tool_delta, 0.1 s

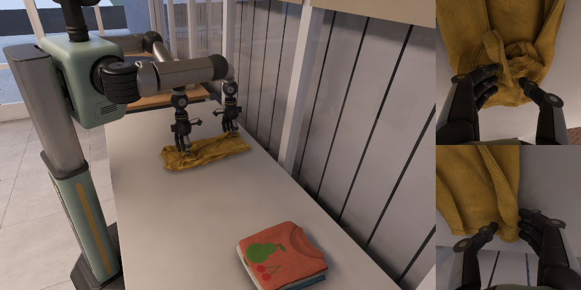R 78 722 1216, 6 99 -13, -39 14 91, 36, tips 0 -28 145, 23 26 147, 0 26 147, -23 26 147. L -144 710 1034, 7 98 -16, 41 -17 -90, 36, tips 0 28 145, 23 -26 147, 0 -26 147, -23 -26 147. Base. Camera 754, 0 55 83, 100 -1 0

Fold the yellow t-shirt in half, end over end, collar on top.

R501499500500500500501t500500500i500500500m500500500r500500500 L501502500t500500500i500500500m500500500r500500500 B500500500
